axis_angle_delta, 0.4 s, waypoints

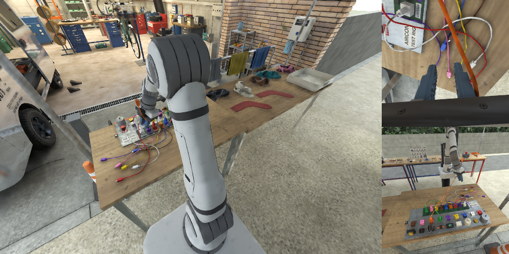R 575 22 210, 16 30 -94, -91 -31 -26, 24. Base. Camera -7 106 708, 60 -39 -70, -54 -84 0

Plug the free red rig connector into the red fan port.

position: -7.3 7.9 -1.7; rotation: 0.79 0.37 -0.49 18.5; gripper: 2.4
base: 0.0 0.0 0.0
